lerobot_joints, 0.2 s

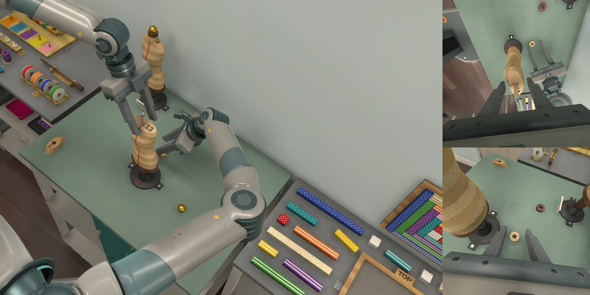R joints 87 22 -102 75 -54 58 -68, 659 25 57, -18 58 -80, 95 30 0, 48. L joints 122 27 -111 105 -56 58 158, 560 8 279, 1 -37 -93, 100 2 0, 58. Torso joints 660. Base. Camera 51 -503 1199, 52 27 -81, 60 -79 13
{"right_j1.pos": 86.9, "right_j2.pos": 21.6, "right_j3.pos": -102.3, "right_j4.pos": 74.9, "right_j5.pos": -54.2, "right_j6.pos": 57.5, "right_j7.pos": -68.3, "right_grip.pos": 38, "left_j1.pos": 121.9, "left_j2.pos": 27.0, "left_j3.pos": -110.8, "left_j4.pos": 105.1, "left_j5.pos": -55.8, "left_j6.pos": 58.0, "left_j7.pos": 158.2, "left_grip.pos": 45, "t1.pos": 659.7, "forward.pos": 0.0, "left.pos": 0.0, "turn_left.pos": 0.0}

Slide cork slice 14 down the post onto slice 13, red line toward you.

{"right_j1.pos": 86.9, "right_j2.pos": 21.6, "right_j3.pos": -102.3, "right_j4.pos": 74.9, "right_j5.pos": -54.2, "right_j6.pos": 57.5, "right_j7.pos": -68.3, "right_grip.pos": 38, "left_j1.pos": 122.0, "left_j2.pos": 27.4, "left_j3.pos": -110.8, "left_j4.pos": 105.2, "left_j5.pos": -55.7, "left_j6.pos": 58.3, "left_j7.pos": 158.0, "left_grip.pos": 45, "t1.pos": 659.7, "forward.pos": -0.1, "left.pos": -0.1, "turn_left.pos": 0.0}
